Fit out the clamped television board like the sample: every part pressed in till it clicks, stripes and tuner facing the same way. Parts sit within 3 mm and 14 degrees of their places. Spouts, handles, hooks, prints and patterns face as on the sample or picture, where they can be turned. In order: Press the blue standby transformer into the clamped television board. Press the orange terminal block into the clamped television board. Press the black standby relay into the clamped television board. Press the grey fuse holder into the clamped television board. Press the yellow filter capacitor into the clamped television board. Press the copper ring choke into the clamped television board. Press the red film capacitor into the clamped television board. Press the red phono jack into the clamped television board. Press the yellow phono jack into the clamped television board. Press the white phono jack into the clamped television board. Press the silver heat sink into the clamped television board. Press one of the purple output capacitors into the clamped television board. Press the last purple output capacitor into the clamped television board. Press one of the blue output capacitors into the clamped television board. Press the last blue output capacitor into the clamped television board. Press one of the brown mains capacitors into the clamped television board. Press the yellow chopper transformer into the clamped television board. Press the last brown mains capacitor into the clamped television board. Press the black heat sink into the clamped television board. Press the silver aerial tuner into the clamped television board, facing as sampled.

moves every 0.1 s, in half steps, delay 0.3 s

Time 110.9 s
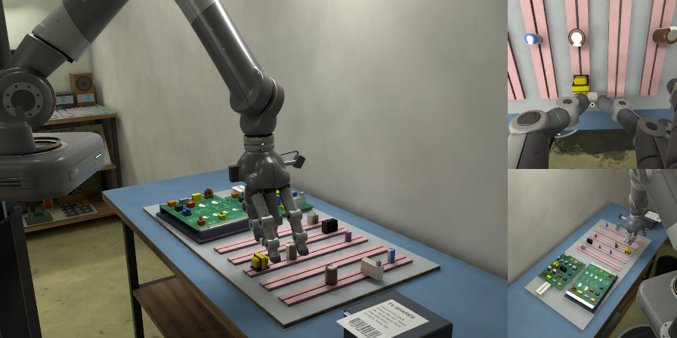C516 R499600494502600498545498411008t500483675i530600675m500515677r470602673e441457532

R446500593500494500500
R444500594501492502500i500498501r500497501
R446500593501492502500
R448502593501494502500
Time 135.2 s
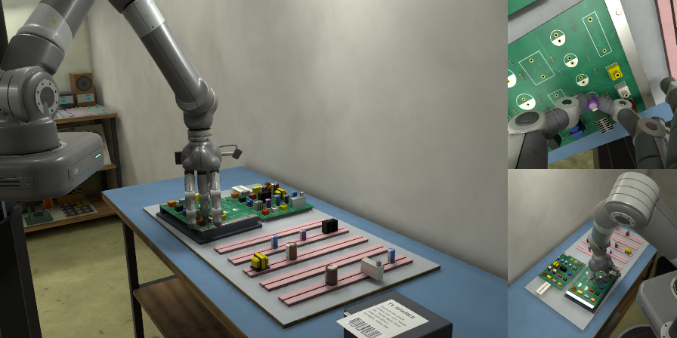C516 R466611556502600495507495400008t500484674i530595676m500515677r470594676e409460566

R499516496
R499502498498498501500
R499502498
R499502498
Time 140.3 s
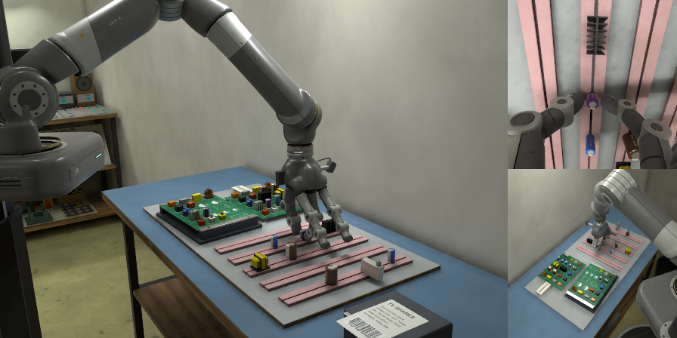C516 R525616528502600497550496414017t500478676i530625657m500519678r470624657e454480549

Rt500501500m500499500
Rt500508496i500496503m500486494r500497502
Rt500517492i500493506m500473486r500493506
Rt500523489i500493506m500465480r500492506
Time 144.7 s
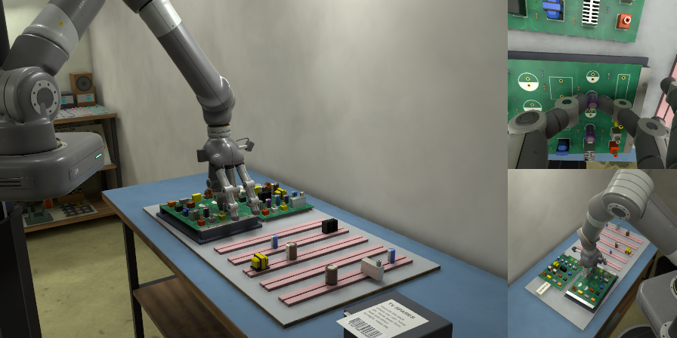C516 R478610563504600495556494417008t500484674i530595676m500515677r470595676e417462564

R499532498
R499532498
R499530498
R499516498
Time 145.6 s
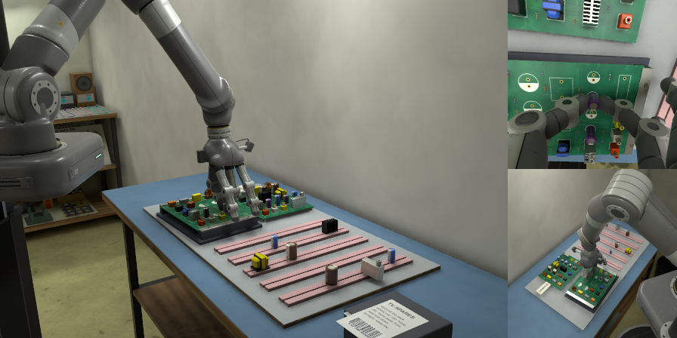C516 R478610563504600495556494417008t500484674i530595676m500515677r470595676e416462565

R500500500t500501500m500499500
Rt500499500m500501500
R499500498t500498500m500502500
Rt500497499m500502499
R499496498
R501482498
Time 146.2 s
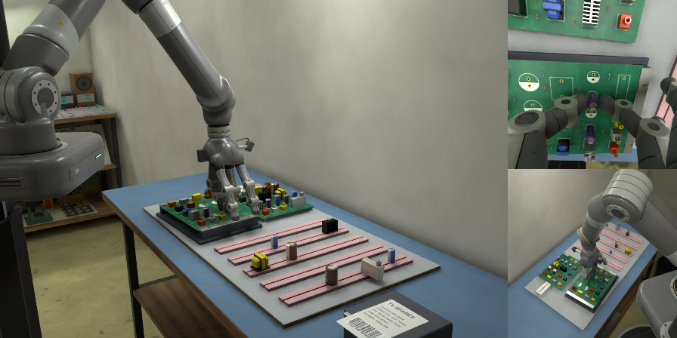C516 R478610563504600495556494417013t500481675i530595676m500518677r470595676e416462565

R505466496m500501500
R526450482t500499501i500510495m500502501r500510495
R548444465t500497501i500519490m500503501r500517491
R570462446i500520488r500520488
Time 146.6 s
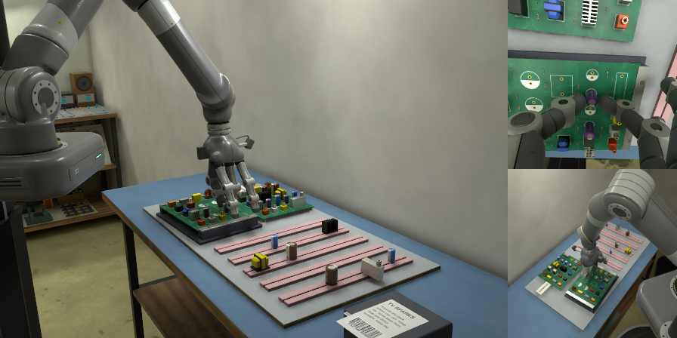C516 R479606563504600495556494417016t500479674i530595676m500519677r470595676e414460563

R581484436500502500500t500497501i500517488m500502501r500515490
R587496435i500511491r500511491
R587498435501502502500i500508494r500509493
R586500433
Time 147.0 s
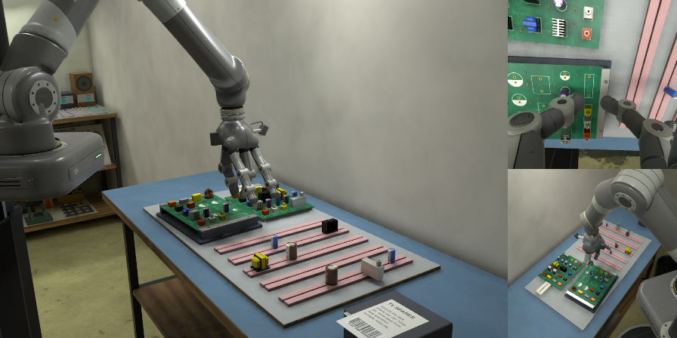C516 R493598552504600495555494417021t500477675i530616664m500521678r470615665e421458557

R586502433502502499500i500502498r500504497
R586500433501504498500e562534477
R586498433i500501499
R587500435500502500500i500503497
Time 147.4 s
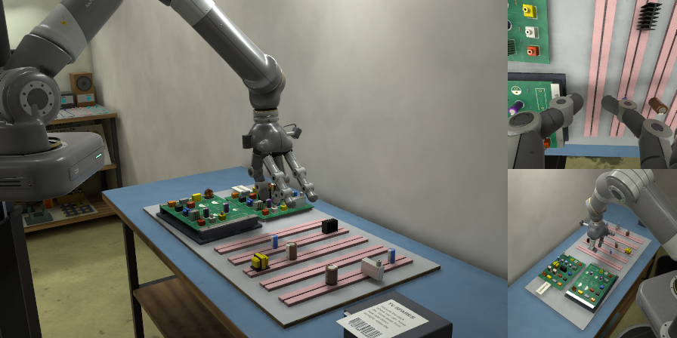C516 R512598538502600496554495416023t500476675i530624657m500522678r470624657e436464552

R587500435i500503497r500501499
R589500434502502499500i500504496
R587500435501502498500i500503497
R586500433501502498500r500502498
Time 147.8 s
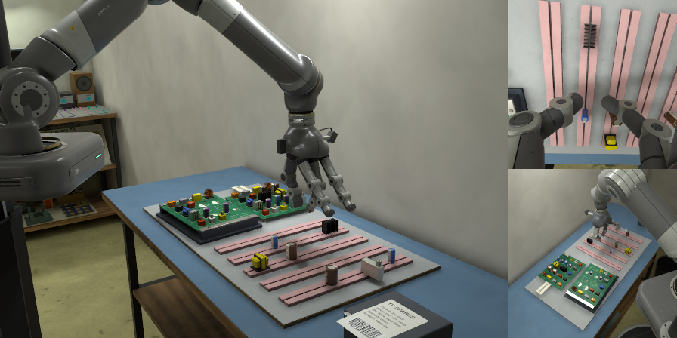C516 R531597523502600496553496415023t500476675i530621660m500522678r470623658e450473545

R586500433
R587502435499502498500i500503497
R585506435499504498500
R573522445i500503497
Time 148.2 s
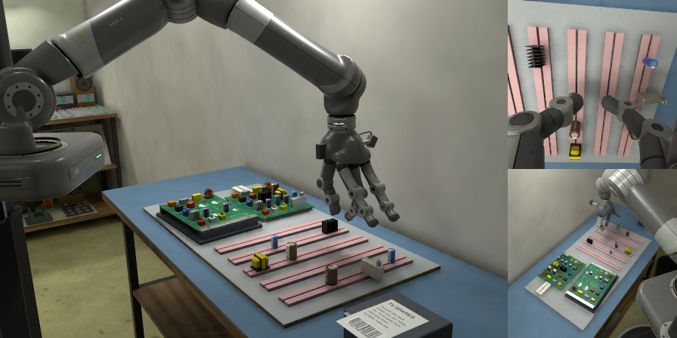C516 R550597508501600497551497414023t500476675i530620661m500522678r470623659e464484534

R558538456i500503497
R534542475i500506494
R514536492
R502522501
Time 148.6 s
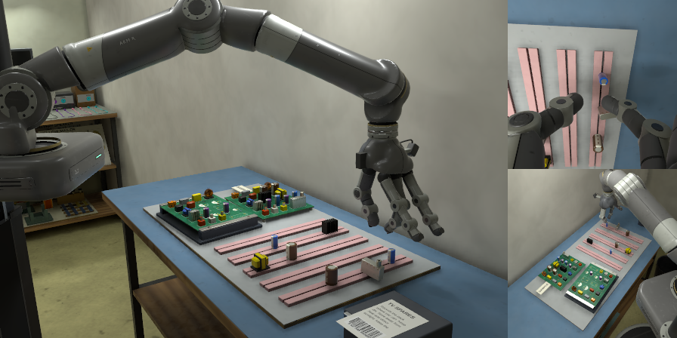C516 R567602496501600497550496413023t500476675i530618663m500522678r470623659e475501521

R500512500
R500506500
hold
hold
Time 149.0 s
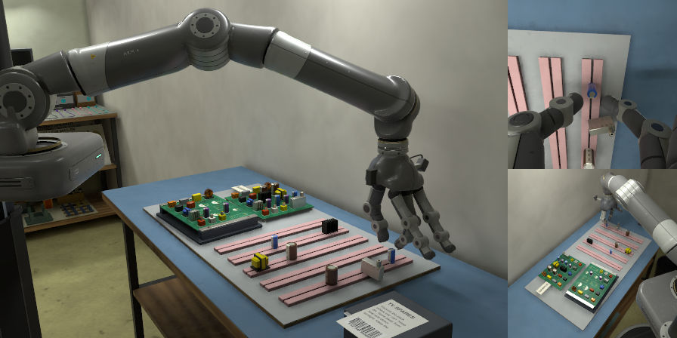C516 R568607495502600497550496413023t500476675i530619662m500522678r470623659e476506519

hold
R500510500
R500520500
R500526500
R500524500
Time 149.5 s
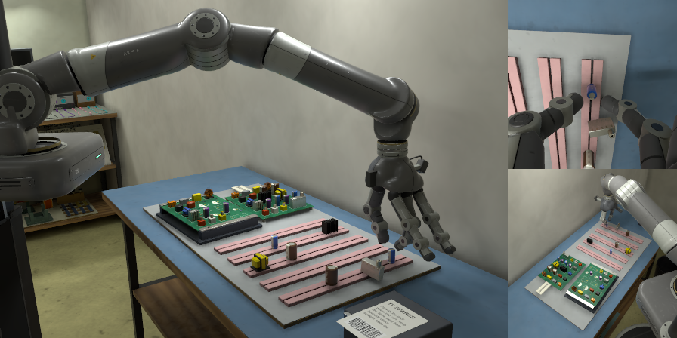C516 R568608495502600497550496413023t500476675i530619662m500522678r470623659e477506519

R499520498
R500514500
R500508500
R501504502
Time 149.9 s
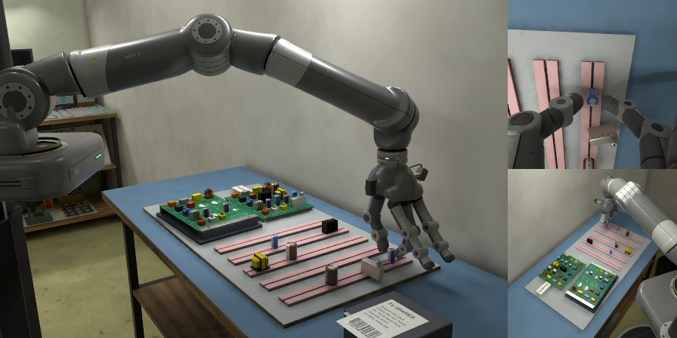C516 R568613495502600497550496413023t500476675i530619662m500522678r470623659e477509519

hold
hold
hold
Rt500504501m500495500r500502498
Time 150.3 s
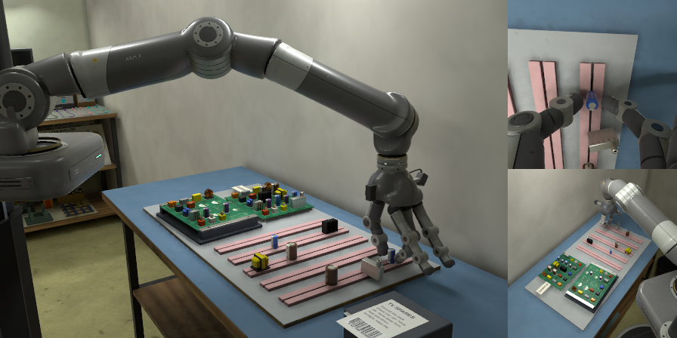C516 R568615495502600497550496413023t500476675i530619662m500522678r470623659e478510519

hold
Rt500504500m500495500
Rt500506500m500495500
Rt500506500m500495500
Rt500501500m500499500
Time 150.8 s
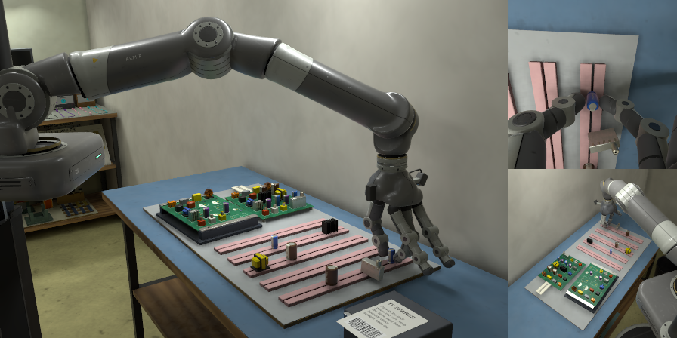C516 R569615495502600497550496413016t500479676i530619662m500518678r470622659e478510519

Rt500508496i500504496m500485493r500501499
Rt500517492i500501499m500472486r500497502
Rt500524488i500497503m500464479r500494505
Rt500523489i500495504m500465481r500493506
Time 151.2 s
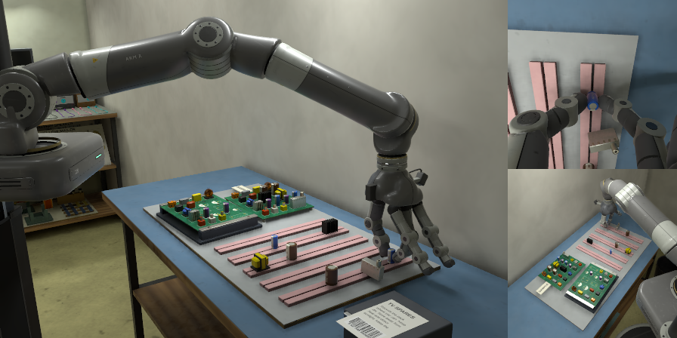C516 R569615495502600497550496413011t500482676i530619662m500516678r470622660e478510519

Ri500494504m500465481r500494504
R499496498i500494504r500495503
R498486501i500495503r500495503
R498472501i500494504r500493504
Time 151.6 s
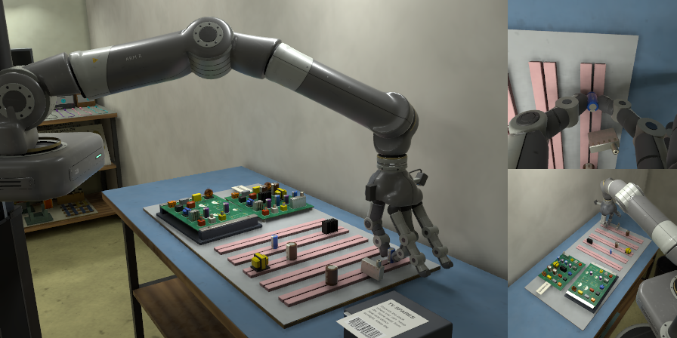C516 R569615495502600497550496413008t500483675i530613667m500515677r470612667e478510519

R488452508i500493504r500492504
R472434519e476438532
R448436534r500494503e465422550
R425458549i500496502r500493503
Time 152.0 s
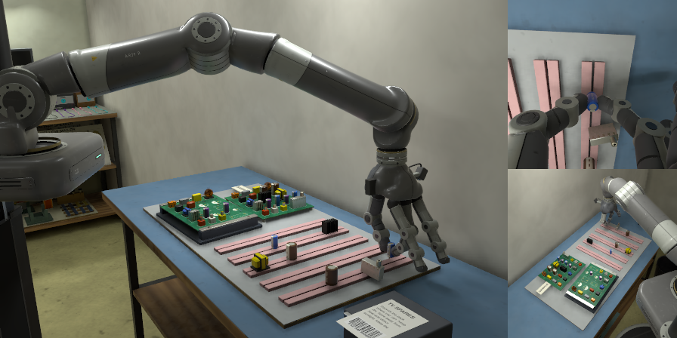C516 R567609495502600497550496413008t500483675i530605672m500515677r470604672e476505520

R411482560498498501500
R407496561
R408500563499498502500i500497501
R407500561499496502500
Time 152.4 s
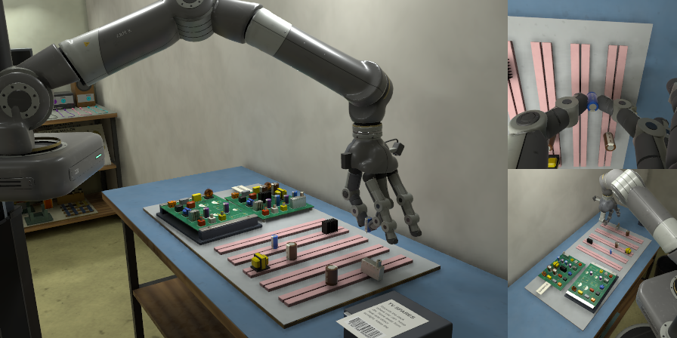C516 R553600505503600497550495414008t500483675i530600674m500515677r470596675e465486533

R407500561i500497501
R406500563498498501500
R408500563e433458543
R408500563e435464540
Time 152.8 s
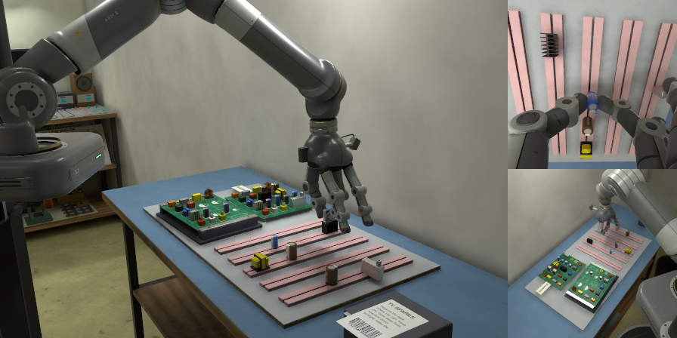C516 R532600519503600496552495415008t500483675i530597675m500515677r470595676e452473543

R407500561499498502500
R409500560498496501500
R409500560
R408500563
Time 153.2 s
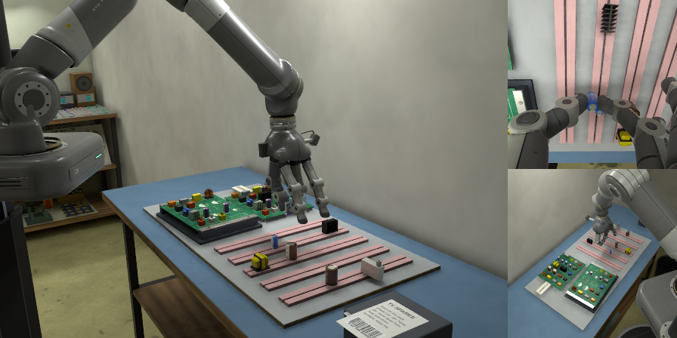C516 R512600533504600495553494415008t500483675i530596676m500515677r470595676e437464551

R408500563498498501500
R409500560
R413502557501498502500
R420508553501498502500
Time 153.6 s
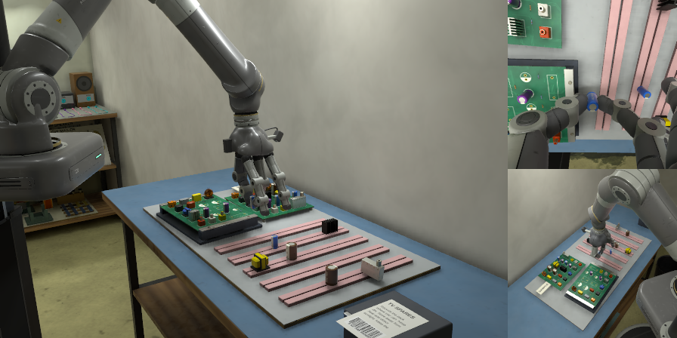C516 R492600546505600494554492416008t500483675i530596676m500515677r470595676e422458556

R439516541
R462522526
R483522511
R495516504
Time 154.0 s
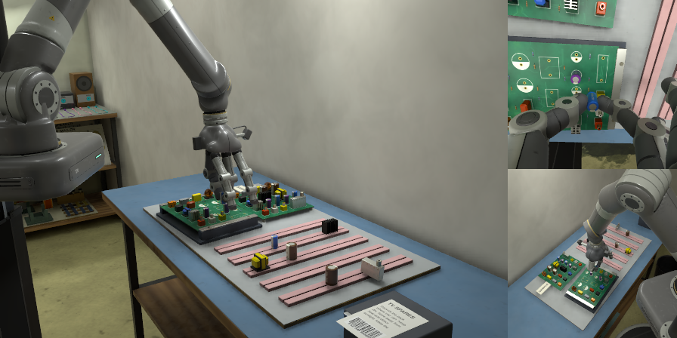C516 R474601558505600494555492417008t500483675i530596676m500515677r470595676e410455559

R500510500
hold
hold
hold
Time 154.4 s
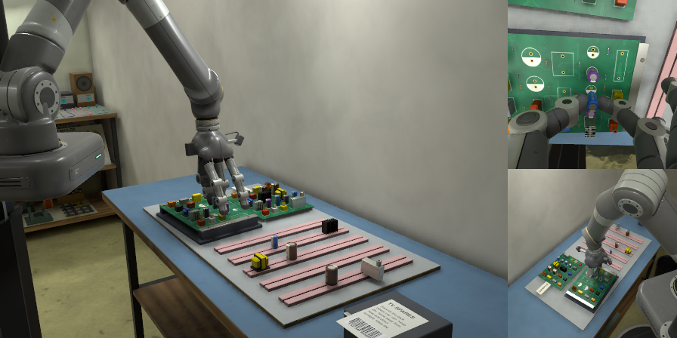C516 R472605559504600494555492417008t500483675i530596676m500515677r470595676e411456561

R500506500502500499500
R502514499504500501500
R501514498
R502510499
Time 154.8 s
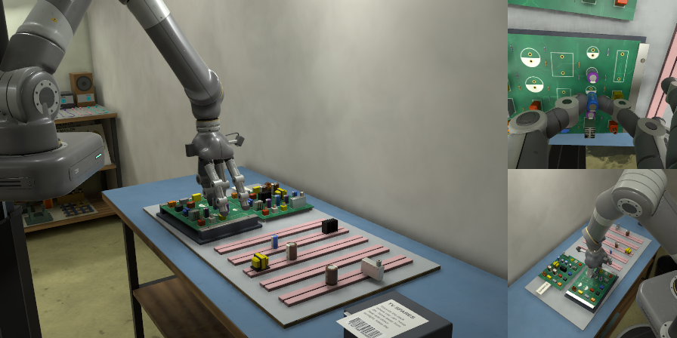C516 R472606559504600494555493417008t500483675i530596676m500515677r470595676e411456561

R498508501
R498506501
R499504498
hold
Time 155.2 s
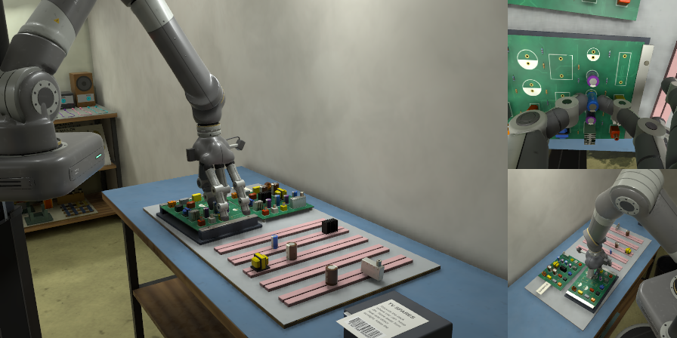C516 R472608559504600496555494417008t500483675i530596676m500515677r470595676e414457560

R500500500
hold
R500502500
R500508500
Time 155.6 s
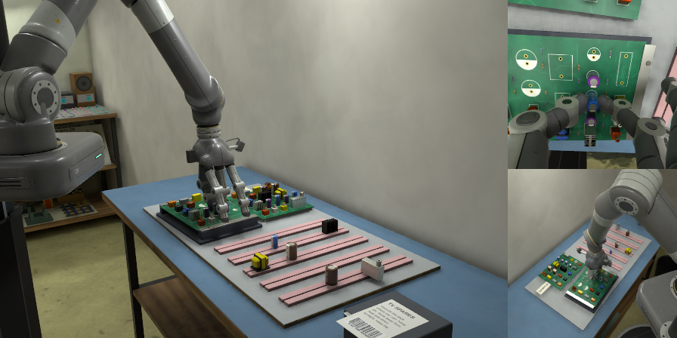C516 R472609559504600496555494417008t500483675i530596676m500515677r470595676e415458561

R500516500
R498524499
R498530499e512518513
R498532499
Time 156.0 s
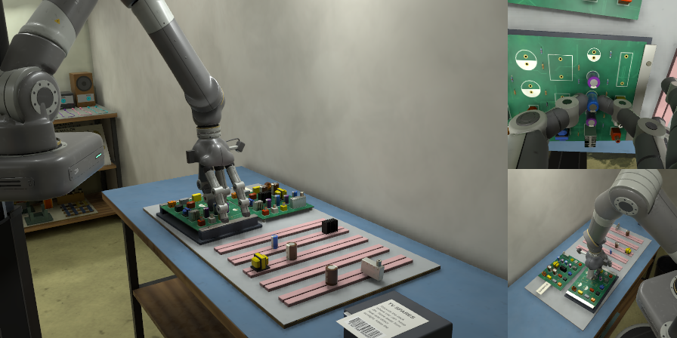C516 R472609559504600496555494417008t500484675i530596676m500515677r470595676e415458561

R498532499
hold
R499528496
R499514496
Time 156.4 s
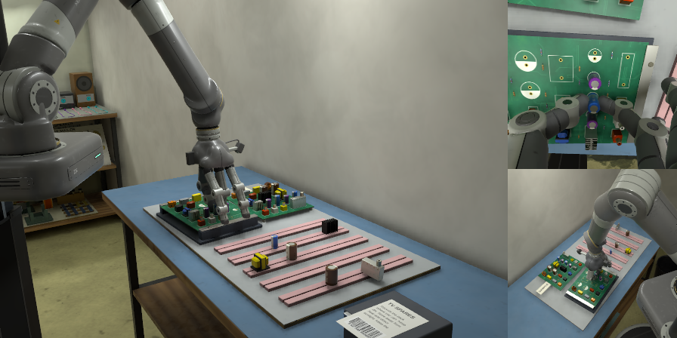C516 R472610560505600496555494417008t500485673i530596676m500516676r470595676e415459562

R499502498
R499500498
hold
hold
hold
